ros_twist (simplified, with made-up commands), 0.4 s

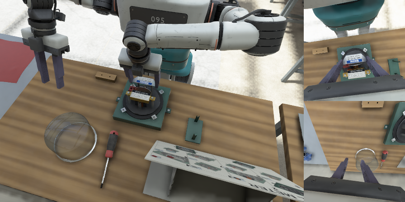R 423 -302 1075, 38 -6 -92, 16 99 0, 50. L 304 -14 1013, -21 1 -98, 2 100 0, 91. Base. Camera 747 111 1586, -53 -11 -84, -22 97 1

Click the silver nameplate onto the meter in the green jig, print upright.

right_twist: {linear: {x: 0.000, y: 0.000, z: 0.000}, angular: {x: 0.00, y: 0.00, z: 0.00}}
right_gripper: {position: 0.050}
left_twist: {linear: {x: 0.000, y: 0.000, z: -0.008}, angular: {x: 0.00, y: 0.00, z: 0.00}}
left_gripper: {position: 0.081}
cmd_vel: {linear: {x: 0.000, y: 0.000}, angular: {z: 0.000}}
